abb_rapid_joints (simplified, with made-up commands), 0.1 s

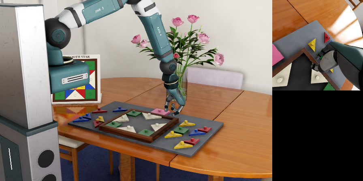R joints 20 59 98 11 50, 560 -148 793, -5 51 -86, 38 -79 -48, 10, tips 15 29 124, 15 65 125, 7 43 73. Torso joints 703. Base. Camera -628 -1034 1338, 70 65 -29, 68 -73 -1
MoveAbsJ [20.4,58.7,98.3,11.2,49.6], v10, fine, tool0;
g_MoveTo 10.1;
Set_thumb [15.0,29.2,123.9];
Set_index [15.4,65.5,125.1];
Set_middle [6.6,43.0,73.4];
Set_torso [703.1];
Set_base [0.0,0.0,0.0];

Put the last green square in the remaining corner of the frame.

MoveAbsJ [22.7,58.7,102.6,-4.1,25.5], v800, fine, tool0;
g_MoveTo 10.5;
Set_thumb [15.0,29.0,123.9];
Set_index [15.4,64.5,125.0];
Set_middle [6.6,43.1,73.6];
Set_base [0.3,0.0,0.0];
